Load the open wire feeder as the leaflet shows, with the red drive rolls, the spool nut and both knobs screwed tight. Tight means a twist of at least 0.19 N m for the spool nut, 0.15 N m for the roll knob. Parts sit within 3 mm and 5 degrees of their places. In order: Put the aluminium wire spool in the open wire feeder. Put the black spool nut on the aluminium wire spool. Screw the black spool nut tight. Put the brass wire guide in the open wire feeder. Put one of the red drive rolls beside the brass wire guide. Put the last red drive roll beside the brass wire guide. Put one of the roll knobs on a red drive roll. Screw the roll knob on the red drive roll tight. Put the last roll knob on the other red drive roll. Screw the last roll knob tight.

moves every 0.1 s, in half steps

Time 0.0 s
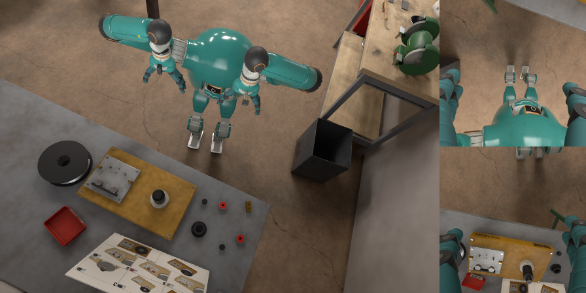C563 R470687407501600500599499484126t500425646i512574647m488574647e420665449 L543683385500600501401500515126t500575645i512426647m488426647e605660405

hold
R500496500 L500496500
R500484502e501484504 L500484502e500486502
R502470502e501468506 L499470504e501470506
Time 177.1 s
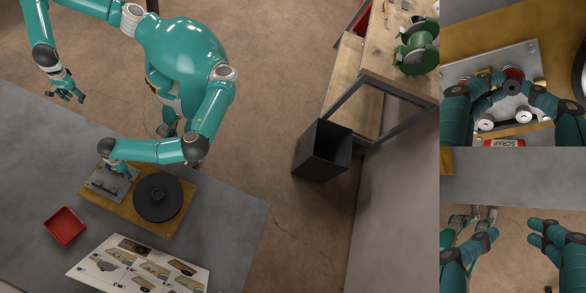C563 R375722406500600500405500531036t500473646i512526647m488526647e356651476 L432750337500600500574500433015t500517645i512485646m488486646e501666332

hold
hold
L498506498500542500500
L498506498500586500500
L498506498498602500500
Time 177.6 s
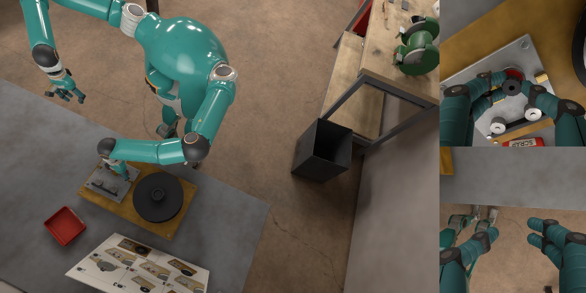C563 R375722406500600500405500531036t500473646i512526647m488526647e356652476 L432750337500600500550500413015t500517645i512485646m488486646e502667332

L498506498498604500500
L498506498498606498500e498504500
L498504498498606498500
L498504498498606500500
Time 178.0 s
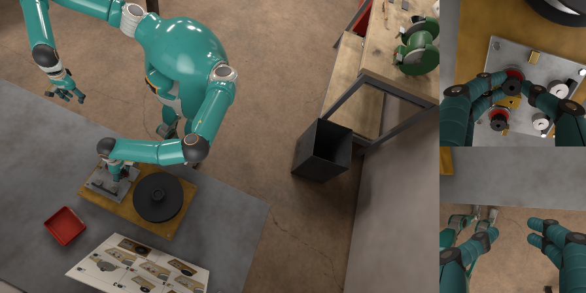C563 R375722406500600500405500531036t500473646i512526647m488526647e356652476 L432750338500600500473500404015t500517645i512485646m488486646e502668331

L498504498500604500500
L498504498498604500500
L498504498498604500500
L498504498498606500500
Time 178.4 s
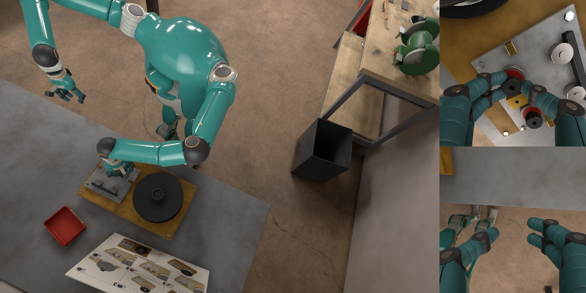C563 R375722406500600500405500531036t500473646i512526647m488526647e356652476 L432750338500600500413500451015t500517645i512485646m488485646e502670331

L500504498498604500500e502502500
L500504498500604500500
L498504498500604500500
L498504498498604500500
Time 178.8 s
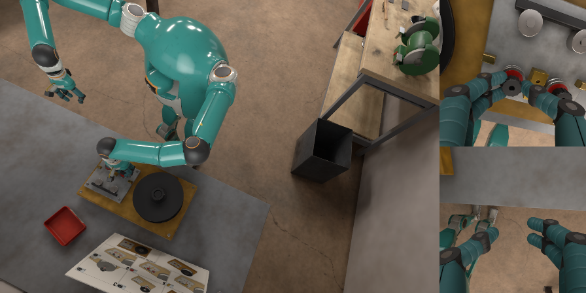C563 R375722406500600500405500531036t500473646i512526647m488526647e356651476 L432750338500600500404500527015t500517645i512485646m488485646e503671331

L500504498498606500500
L501504496500606500500
L499502496500604500500
L499502496498604500500e500500500
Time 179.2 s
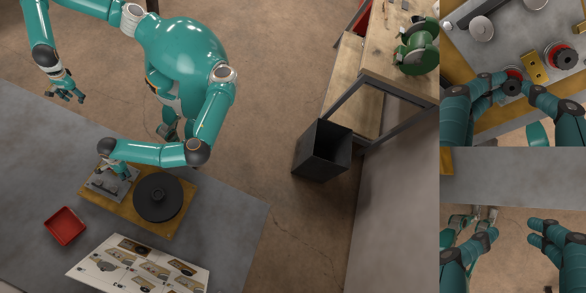C563 R375722406500600500405500531036t500473646i512526647m488526647e356651476 L432750338500600500451500587015t500517645i512485646m488485646e503673331

L501502496498606500500
L499502496500604500500
L499502496500604500500m500518492
L499502496498604500500
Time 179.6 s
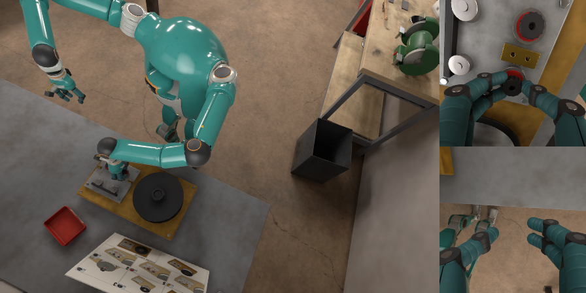C563 R375722406500600500405500531036t500473646i512526647m488526647e356651476 L432750338500600500528500596015t500518645i512485646m488486646e503673330

L498502498498604500500
L498502498500606500500
L499502496500606500500e500498500
L499502496498604500500
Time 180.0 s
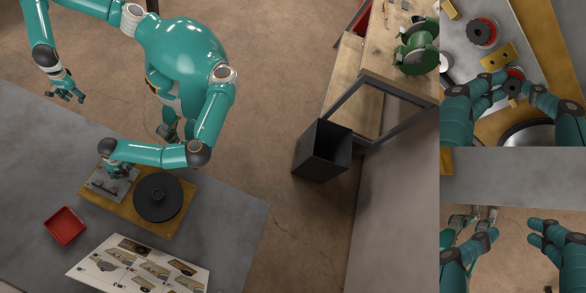C563 R375722406500600500405500531036t500473646i512526647m488526647e356651476 L432751338500600500583500556015t500518645i512485646m488486646e504674330

L498502498498596500500
L498502498500560500500
L498502498500522500500
hold
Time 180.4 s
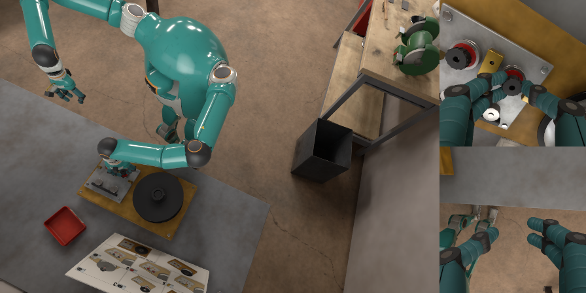C563 R375722406500600500405500531036t500473646i512526647m488526647e356651476 L432751338500600500600500503015t500518645i512485646m488486646e504674330

hold
Lt500488496i500510497m500509497
Lt500499500i500501500m500501500
Lt500501500i500499500m500499500
L500502498t500502500i500497500m500497500
Lt500503500i500496500m500496500
Lt500505500i500493500m500492500
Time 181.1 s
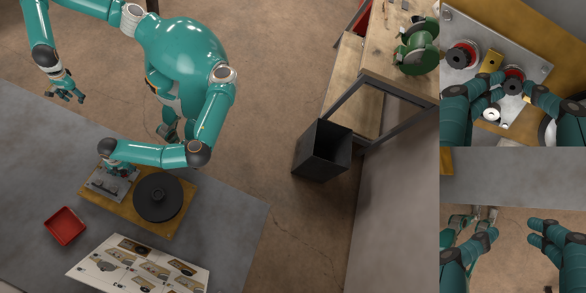C563 R375722406500600500405500531036t500473646i512526647m488526647e356652476 L432751337500600500600500503022t500521646i512482647m488483646e504674330

Lt500505500i500494500
Lt500502500
hold
hold
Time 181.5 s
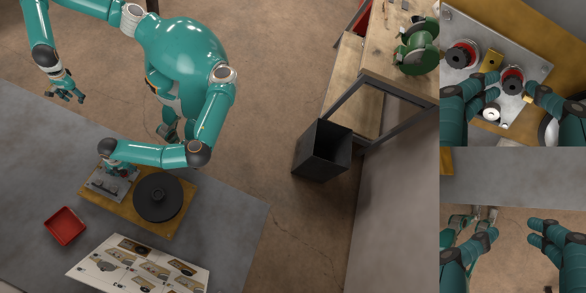C563 R375722406500600500405500531036t500473646i512526647m488526647e356651476 L432751337500600500600500503032t500525646i512476647m488476646e504674330

L500500500500476500500
L500500500500432500500
L500500502502402500500
L500500502502392500500
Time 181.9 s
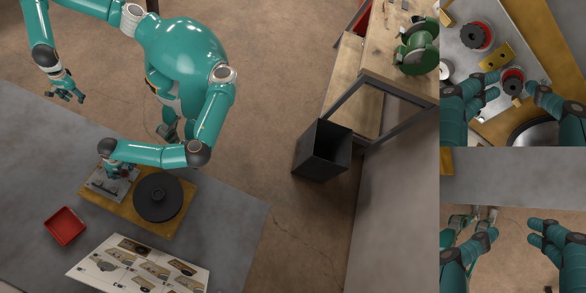C563 R375722406500600500405500531036t500473646i512526647m488526647e356651476 L432751338500600500584500555032t500525646i512476647m488476646e504674330

L498500502500390500500e498492502
L498500502500392502500
L498500502500392502500
L500500500502392500500
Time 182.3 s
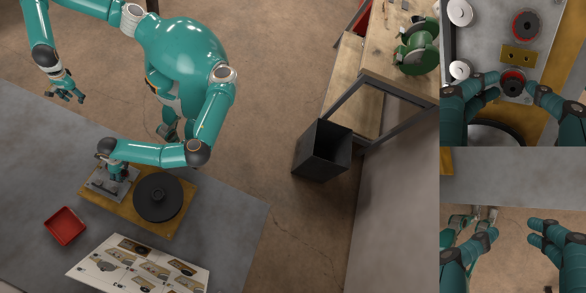C563 R375722406500600500405500531036t500473646i512526647m488526647e356651476 L432751338500600500516500599032t500525646i512476647m488476646e503673330

L498500500502390500500e496492501
L498500500500390500500
L498500500500392500500
L500500500502392502500
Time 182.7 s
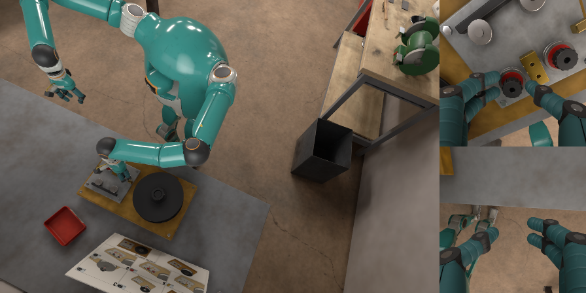C563 R375722406500600500405500531036t500473646i512526647m488526647e356652476 L431751338500600500438500578032t500525646i512476647m488476646e502672331

L500500500502390502500
L500500498500390500500
L498500498500392500500e493490503
L498500500500392500500
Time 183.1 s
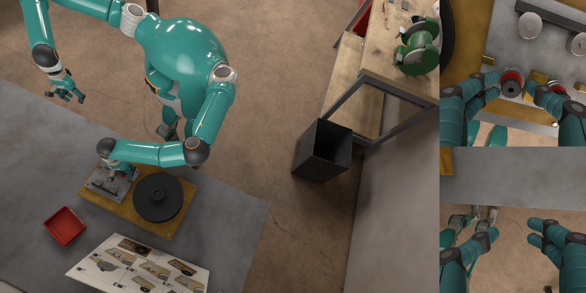C563 R375722406500600500405500531036t500473646i512526647m488526647e356652476 L431751337500600500400500507032t500525646i512476647m488476646e502671331

L500500498502392500500
L502500498502390500500
L502500498500390500500
L500500500500392500500e498488502
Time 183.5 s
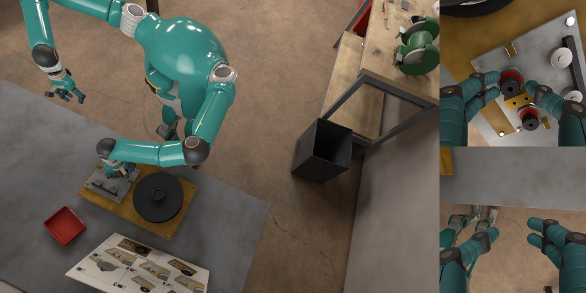C563 R375722406500600500405500531036t500473646i512526647m488526647e356652476 L432751337500600500428500431032t500525646i512476647m488476646e502670331

L500500500500392502500
L500500500500390502500
L502500498502390500500
L502500498502392500500
